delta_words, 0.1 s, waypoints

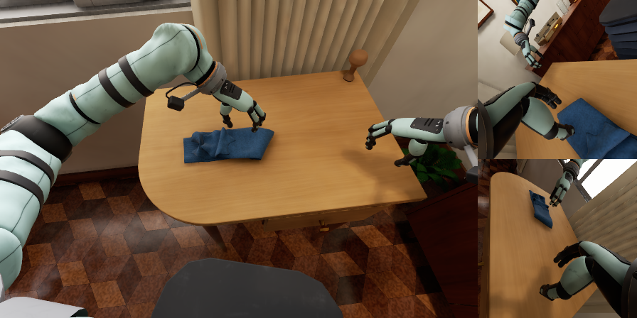R 287 395 232, 0 100 -1, -69 1 72, 47, tips 13 10 104, 18 69 105, 4 69 105. L -4 406 318, 7 100 0, -97 7 22, 44, tips 13 -11 105, 18 -68 106, 3 -68 105. Base. Camera 649, -2 87 49, 100 3 0

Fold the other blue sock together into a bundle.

R left 1 tipaway 0t500500500i500501500m500500500 L right 16 up 3 away 1 tipaway 1 cw 4 tipleft 3 open 1t500501500i500499500m501500500 B500501500
